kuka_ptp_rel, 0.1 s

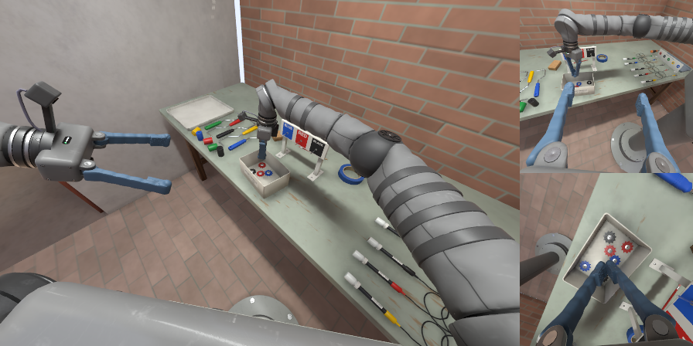R joints 84 -3 -83 50 -130 105 -68, 634 81 140, 3 9 -100, 100 -4 2, 0. L joints -36 66 65 143 -77 74 -49, 331 250 371, 43 -78 -46, -89 -45 -7, 124. Camera 98 11 625, 67 10 -74, 15 -99 0

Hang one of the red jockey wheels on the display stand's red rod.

R: PTP_REL {A1 -1.67, A2 -1.83, A3 -0.25, A4 -4.11, A5 0.32, A6 -1.92, A7 -1.41}
R: GRIP(40.0)
